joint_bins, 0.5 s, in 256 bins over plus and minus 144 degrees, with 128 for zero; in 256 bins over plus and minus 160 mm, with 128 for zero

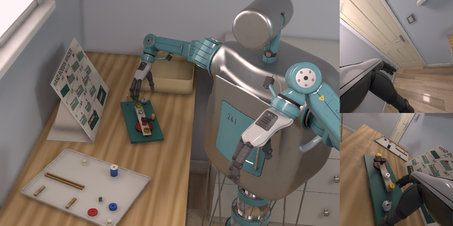R joints -50 39 73 54 101 -88 -93, -7 -669 80, -4 11 -99, 98 20 -2, 96, tips 16 -10 123, 24 104 125, 7 105 125. L joints 107 55 -51 116 84 -111 54, 426 266 504, 0 0 -100, -100 0 0, 96, tips 15 12 123, 21 -106 124, 4 -106 125. Torso joints 343. Base. Camera 1133 766 1188, -56 -62 -55, -76 65 5

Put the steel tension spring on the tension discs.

128 122 126 149 126 133 141 238 128 135 130 128 124 129 128 126 128 128 128 128 128 128 128 128 255 128 128 128 128 128 128 128 128 128 128 128 128 128
